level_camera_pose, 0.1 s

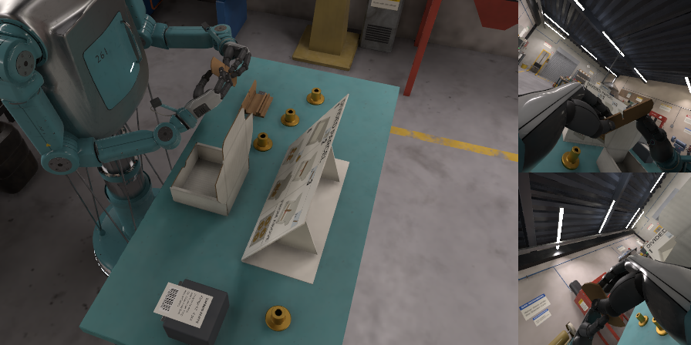R -130 809 996, 21 -20 96, 90 -33 -27, 24, tips 15 27 124, 21 66 126, 4 66 125. L -94 851 1057, -26 8 -96, -90 34 27, 0, tips 15 -39 124, 21 -52 125, 4 -52 126. Base. Camera 1057, -1 78 62, 100 1 0
R467702499521480596590467473024t500500500i500500500m500500500 L477713514474508404410534527000t500500500i500500500m500500500 B500500500

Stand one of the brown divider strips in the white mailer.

R468702500521481596590467473024 Lt501491497i499505498m500504498
